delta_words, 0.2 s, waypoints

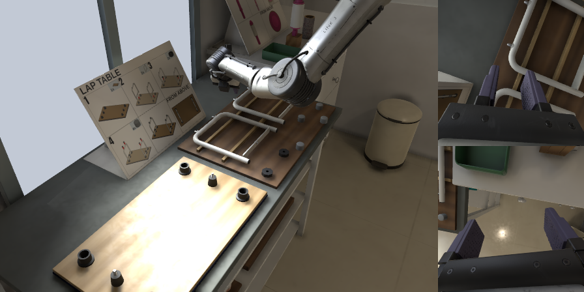R 463 540 1518, -42 90 9, 22 0 98, 94. L 45 633 1199, 19 80 57, 95 0 -32, 36. Base. Camera 760, 0 60 80, 100 -1 0

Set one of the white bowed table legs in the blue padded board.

R down 1 tipaway 0 L up 1 near 1 tipaway 0 open 1 B504499409
